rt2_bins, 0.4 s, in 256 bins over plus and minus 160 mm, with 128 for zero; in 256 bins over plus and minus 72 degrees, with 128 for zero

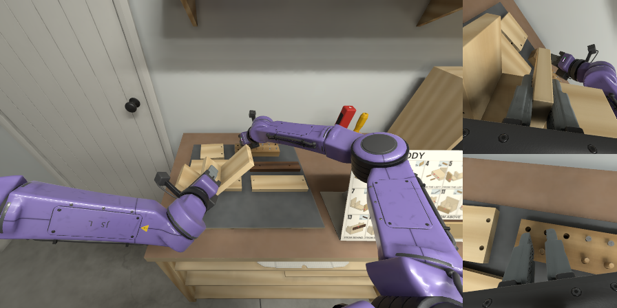R 744 -255 81, 64 6 -77, 9 -100 0, 19. L 487 -55 209, 84 -39 -37, -2 -72 70, 22. Base. Head -15 43. Camera 131 -22 616, 70 -20 -68, -27 -96 0

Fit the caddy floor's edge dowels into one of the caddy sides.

0 128 128 128 128 128 128 203 126 131 110 87 124 161 255 128 128 128 128 128
